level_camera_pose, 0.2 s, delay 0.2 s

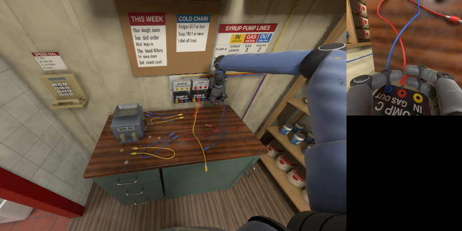R 383 574 832, 23 96 17, -96 26 -12, 4, tips 0 -15 159, 15 11 160, -15 13 161. Base. Camera 1606, 0 65 76, 100 0 0
R596643458523596517404526488004t500500500i500500500m500500500 B500500500

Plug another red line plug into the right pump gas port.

R596643459523596518404525487000t500515491i500488494m500487493
